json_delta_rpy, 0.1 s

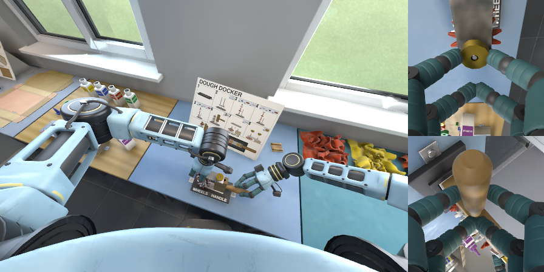R 288 -135 100, -27 78 -57, -74 21 64, 19, tips 18 -20 131, 19 16 131, -19 6 130, -19 -5 131. L 326 33 181, 7 20 -98, -94 34 0, 19, tips 18 16 130, 19 -19 131, -19 -5 126, -19 5 126. Base. Camera 125 3 704, 56 4 -83, 6 -100 0

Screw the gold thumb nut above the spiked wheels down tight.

{"right": {"grip": 0.04}, "left": {"position": {"x": 1.5, "y": -0.7, "z": 0.0}, "rotation": {"roll": 0.1, "pitch": -0.1, "yaw": -6.0}, "grip": 0.04}}
